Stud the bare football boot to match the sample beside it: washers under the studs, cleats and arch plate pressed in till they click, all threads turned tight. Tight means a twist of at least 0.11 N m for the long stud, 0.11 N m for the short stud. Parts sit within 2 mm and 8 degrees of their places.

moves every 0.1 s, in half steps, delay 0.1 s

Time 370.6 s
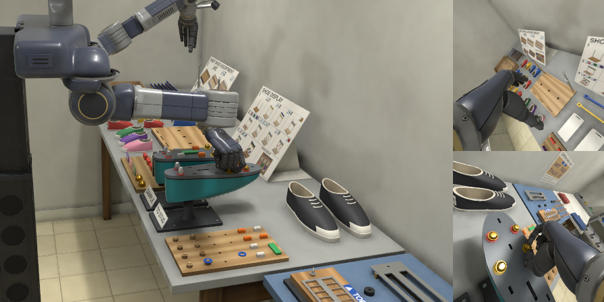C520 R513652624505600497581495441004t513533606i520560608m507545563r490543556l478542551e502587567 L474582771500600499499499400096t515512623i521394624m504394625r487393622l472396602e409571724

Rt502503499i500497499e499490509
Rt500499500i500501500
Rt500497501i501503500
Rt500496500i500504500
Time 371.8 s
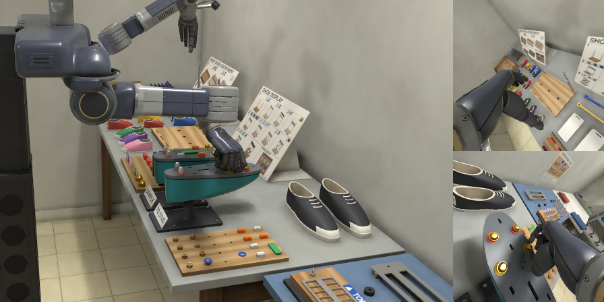C520 R513651624504600497580495440011t516528607i518566608m507543570r490541562l479540556e502583568 L474583771500600499499499400096t515512623i521394624m504394625r487393622l472396602e409571724

R501472488500472500500r500500502e504454471
R506482482500448500500r500500502
R507490476500426500500m500500501r500500502l500500501
R509496470501414498500r500499501
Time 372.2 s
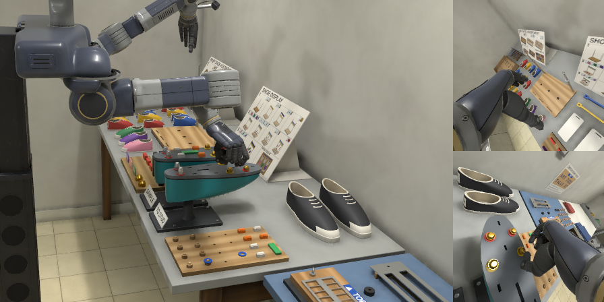C520 R514646622505600498591495458011t517528607i518566608m507543573r490541565l479539559e503574562 L474583771500600499499499400096t515512623i521394624m504394625r487393622l472396602e409571724

R510498468501410498500
R509496470500410500500
R510498473500410500500e470476380
R510500473502412501500e461470393
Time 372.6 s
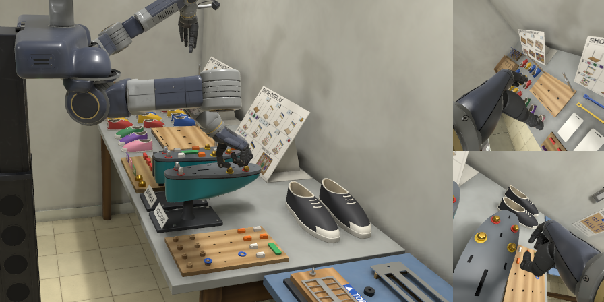C520 R517645617505600501597494522011t517528607i518566608m507543574r490540566l479539559e501569537 L474582771500600499499499400096t515512623i521394624m504394625r487393622l472396602e409571724

R507500476503424500500e463472422
R507502480503436500500e471490440
R508504479502444501500e478508452
R515512469502454501500e480516456
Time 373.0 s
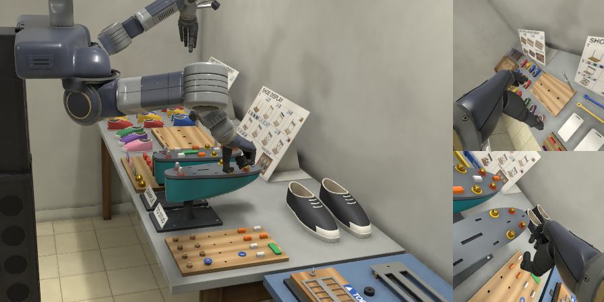C520 R518646612504600504569495572011t517528607i518566608m507543574r490540566l479539559e494564519 L474582771500600499499499400096t515512623i521394624m504394625r487393622l472396602e409571724

R519520460501462498500e480520459
R520526455501466498500e482538460
R520532451500466500500e477584447
R522540445500464500500e470628446
